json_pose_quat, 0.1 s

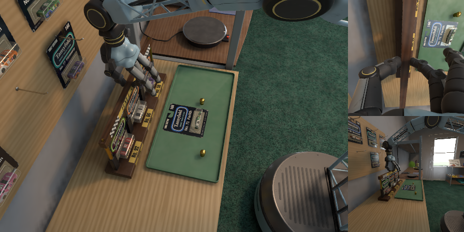R 943 -32 1012, -7 0 -100, -99 7 7, 15, tips 0 -22 175, 30 95 176, 0 17 177, -30 94 176. Base. Camera 682 560 1700, 10 -56 -82, -99 -15 -2
{"arm": {"position": [0.943, -0.032, 1.012], "rotation": [0.025, 0.681, -0.732, -0.025], "gripper": 0.015, "thumb": [0.000, -0.022, 0.175], "index": [0.030, 0.095, 0.176], "middle": [0.000, 0.017, 0.177], "ring": [-0.030, 0.094, 0.176]}, "base": [0.000, 0.000, 0.000]}

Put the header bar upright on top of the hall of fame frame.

{"arm": {"position": [0.942, -0.032, 1.010], "rotation": [0.024, 0.681, -0.732, -0.024], "gripper": 0.000, "thumb": [0.000, 0.004, 0.163], "index": [0.030, 0.094, 0.176], "middle": [0.000, -0.022, 0.155]}}
